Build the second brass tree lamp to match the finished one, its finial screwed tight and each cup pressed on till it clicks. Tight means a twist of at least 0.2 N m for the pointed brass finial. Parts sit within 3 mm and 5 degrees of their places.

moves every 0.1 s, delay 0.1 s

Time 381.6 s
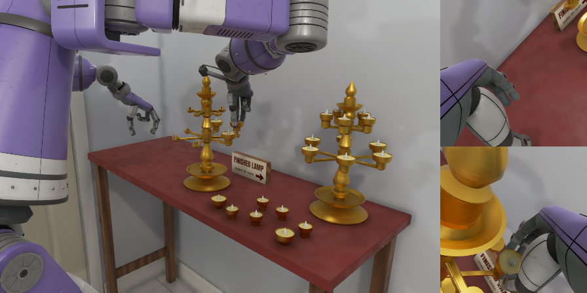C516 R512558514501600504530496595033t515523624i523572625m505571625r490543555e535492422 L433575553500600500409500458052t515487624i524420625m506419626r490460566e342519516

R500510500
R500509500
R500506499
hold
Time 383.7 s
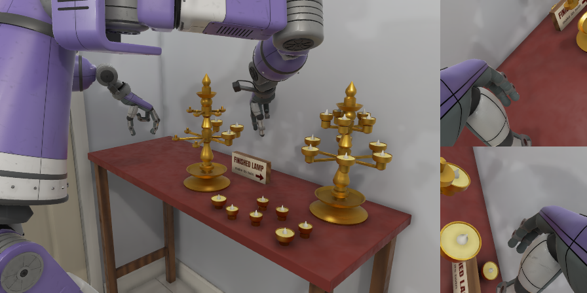C516 R531566522514599505492496600052t514513624i524580625m506580625r490540566e534490427 L433575553500600500409500458052t515487624i524420625m506419626r490460566e343519516

R511522508502483494500
R512523508502483493500
R511520508502484493500
R510518506502486494500
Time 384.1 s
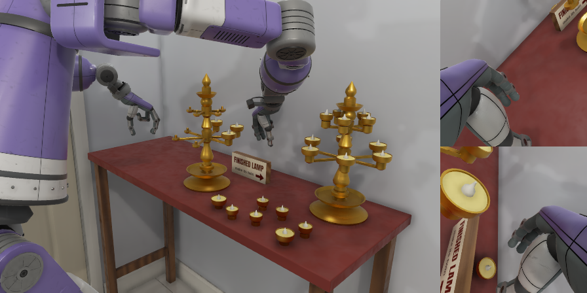C516 R536575526521597512467496594052t514513624i524580625m506580625r490540566e532495432 L433575553500600500409500458052t515487624i524420625m506419626r490460566e342519516

R507513505502490496500
R505509503502493498500
R502504501501496499500
R501502500
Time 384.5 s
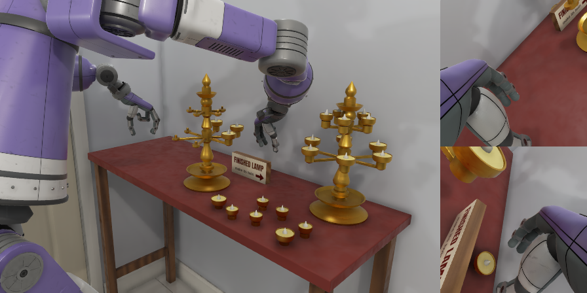C516 R539581528524596517454495589052t514513624i524580625m506580625r490540566e530503434 L433575553500600500409500458052t515487624i524420625m506419626r490460566e342519516

hold
hold
R498508503t501499500i500502500m500502500
R496517507
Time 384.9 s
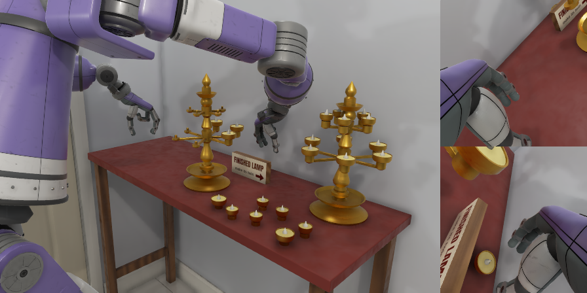C516 R539581528524596517454496589052t514513624i524580625m506580625r490540566e530504434 L433575553500600500409500458052t515487624i524420625m506419626r490460566e342519516

R494524509m500502500
R494527510t500499500
R496527508
R498523504
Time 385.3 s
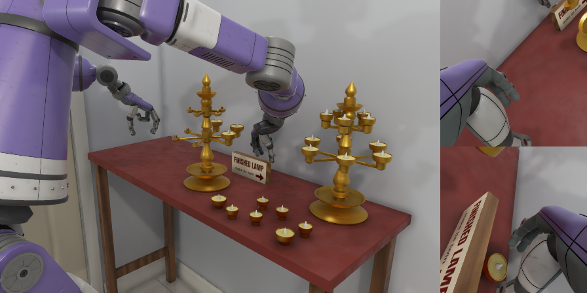C516 R536591532523596517454496589055t515512624i524582625m506582625r490540566e525511439 L433575553500600500409500458052t515487624i524420625m506419626r490460566e342519516

R500518502
R500513501
R500507500
hold
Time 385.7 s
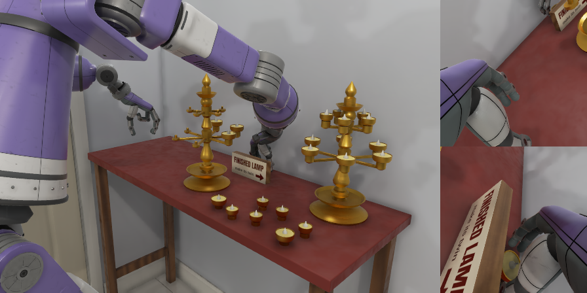C516 R536598533523596517454495589055t515512624i524582625m506582625r490540566e519518443 L433575553500600500409500458052t515487624i524420625m506419626r490460566e342519516

hold
Rt500503500i500497500m500497500
Rt500506500i500495500m500495500
Ri500495500m500495500
Rt500504500i500495500m500495500
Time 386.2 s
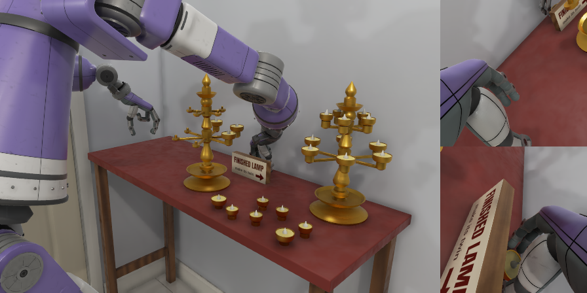C516 R536599533524596517454496589048t515515624i524578625m506579625r490540566e519518443 L433575553500600500409500458052t515487624i524420625m506419626r490460566e342519516

Rt500504500i500495500m500495500
Ri500495500m500495500
Rt500504500i500495500m500495500
Rt500504500i500495500m500495500
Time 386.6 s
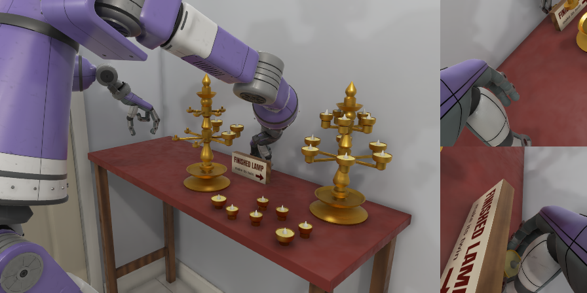C516 R536599533524596517454496589039t515519624i524572625m506573625r490540566e519518443 L433575553500600500409500458052t515487624i524420625m506419626r490460566e342519516

Rt500499500i500495500m500500499
Rt500507499i500497499m500496499r500500499
Rt501521495i499492498m500490497r500500497
Rt503533490i498487496m499485495
